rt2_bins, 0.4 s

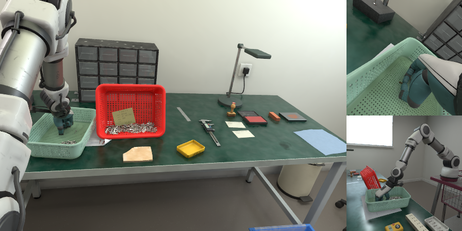R 967 -75 760, 0 0 -100, 100 0 0, 0, tips 18 38 107, 19 53 108, 6 43 75, -10 40 66. Camera 53 -286 1319, 86 -23 -45, -21 -97 11

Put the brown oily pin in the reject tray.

0 128 128 133 128 128 128 254 128 130 127 128 126 127 128 128 124 128 128 124
